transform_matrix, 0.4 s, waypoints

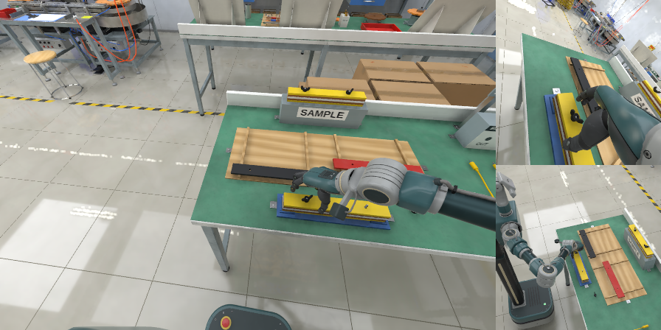R 443 -118 59, 1 3 -100, 65 76 3, 81, tips 15 -1 124, 24 95 126, 7 95 125, -10 41 65, -21 40 59. Base. Camera 128 8 572, 62 10 -78, 16 -99 0
matrix: -0.762 0.647 0.012 0.443 0.647 0.761 0.033 -0.118 0.012 0.033 -0.999 0.059; gripper: 0.081; thumb: 0.015 -0.001 0.124; index: 0.024 0.095 0.126; middle: 0.007 0.095 0.125; ring: -0.010 0.041 0.065; little: -0.021 0.040 0.059
base: 0.000 0.000 0.000

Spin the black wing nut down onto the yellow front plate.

matrix: -0.762 0.647 0.021 0.455 0.648 0.762 0.027 -0.104 0.002 0.034 -0.999 0.063; index: 0.024 0.096 0.126; ring: -0.010 0.040 0.065; little: -0.021 0.039 0.060
